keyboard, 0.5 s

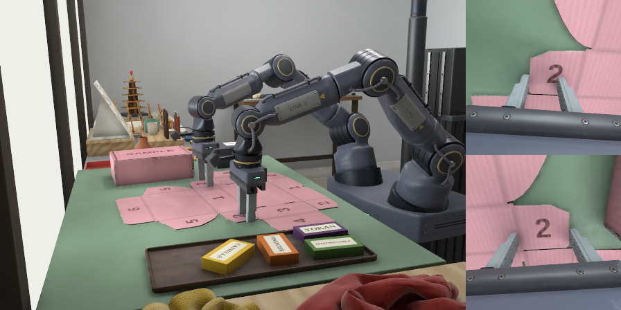R -92 362 1332, 2 100 -4, -35 5 94, 76. L 25 363 1022, -2 100 5, -35 -6 93, 41. Base. Camera 377, 0 21 98, 100 2 0

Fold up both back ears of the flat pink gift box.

R> d3 r10 w1 k6 q2 j6 x1 L> d2 r8 w1 e2 j8 x1
